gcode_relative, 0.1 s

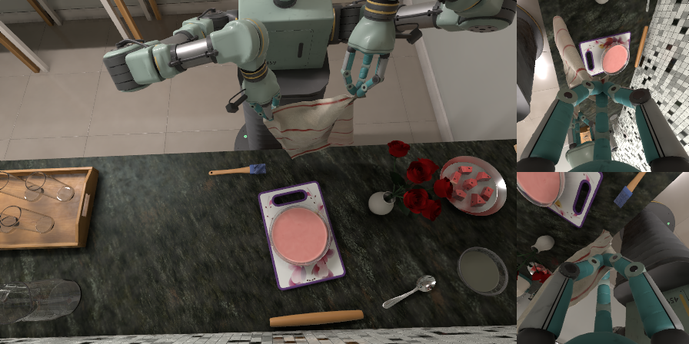R 368 -56 1220, 13 20 -97, -97 -19 -17, 0, tips 0 -6 148, 6 2 148, -8 6 149. L 382 148 1339, 45 -8 -89, 75 58 33, 0, tips 0 8 147, 8 -4 147, -6 -5 147. Base. Camera 793 -67 1899, -36 -3 -93, 2 100 -4

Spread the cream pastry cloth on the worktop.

T1 G91 G1 X-4.9 Y-7.3 Z1.9 A-1.4 B0.4 C1.9 S43.0
T2 G91 G1 X-6.9 Y-1.5 Z-10.2 A-0.5 B3.0 C4.6 S35.8
